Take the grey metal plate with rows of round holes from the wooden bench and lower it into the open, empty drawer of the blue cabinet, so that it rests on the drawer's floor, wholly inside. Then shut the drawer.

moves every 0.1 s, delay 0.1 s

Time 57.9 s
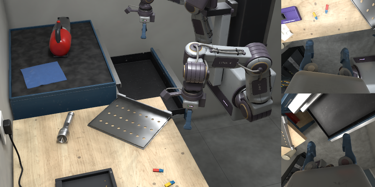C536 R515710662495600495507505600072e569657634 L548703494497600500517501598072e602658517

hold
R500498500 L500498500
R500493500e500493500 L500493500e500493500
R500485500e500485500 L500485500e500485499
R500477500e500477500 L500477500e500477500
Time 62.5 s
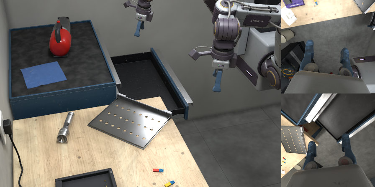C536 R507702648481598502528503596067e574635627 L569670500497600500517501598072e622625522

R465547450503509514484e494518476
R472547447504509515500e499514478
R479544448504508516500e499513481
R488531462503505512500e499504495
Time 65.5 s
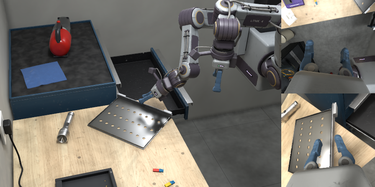C536 R512748584424564511532521592034e561665607 L569670500497600500517501598072e622625522

R500517501500500500485e492519502
R500515500e494516501
R500512500e495514501
R500508500e497508501
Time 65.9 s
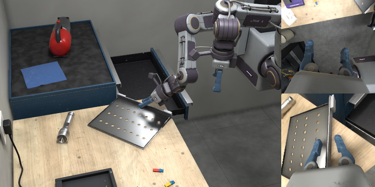C536 R512755584424564511532521592031e558672608 L569670500497600500517500598072e622625522

R500505499500500500476e498506501
hold
hold
hold
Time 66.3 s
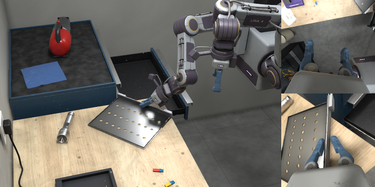C536 R512756585424564512532520593010e557674608 L569670500497600500517500598072e622625522

hold
hold
hold
R500499499
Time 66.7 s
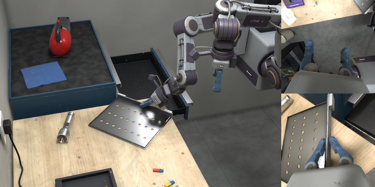C536 R512756584424564513533520592006e557675608 L569670500497600500517500598072e622625522

R500494498
R500485499
R500474501
R500466503
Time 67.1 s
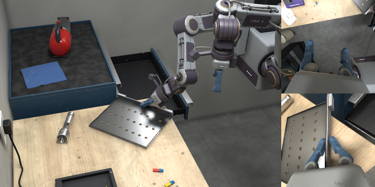C536 R512755584425565512532520593006e557673609 L569670500497600500517500599072e622625522

R501462505
R502465505
R501471505
R501481503
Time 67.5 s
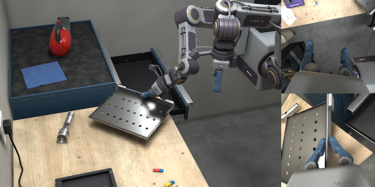C536 R512743585425565512532520593006e558663612 L569670500497600500517500598072e622625522

R500489502
hold
hold
hold
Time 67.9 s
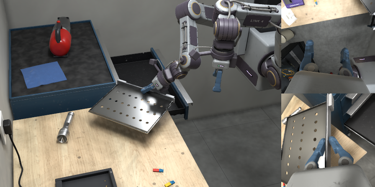C536 R513738586425564512532520593006e559660614 L569670500497600500517500598072e622625522

hold
R500500499498500501500
R499500499
hold
hold
